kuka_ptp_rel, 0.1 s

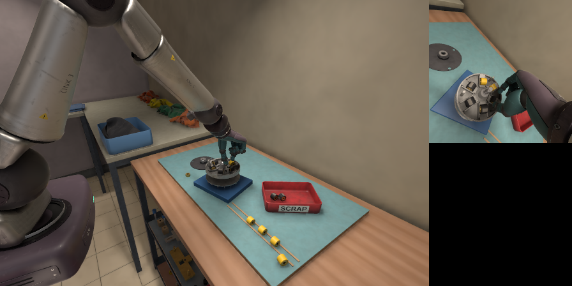R joints 9 36 26 103 -32 9 13, 581 151 134, 0 0 -100, 91 42 0, 12, tips 15 28 125, 15 66 126, 7 44 74, -10 40 66, -21 39 59. Torso joints 645. Base. Camera 273 -457 502, 35 84 -41, 92 -40 -3

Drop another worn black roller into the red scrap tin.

PTP_REL {A1 -0.82, A2 0.62, A3 -1.11, A4 0.09, A5 -0.22, A6 -0.97, A7 0.29}
GRIP(12.1)
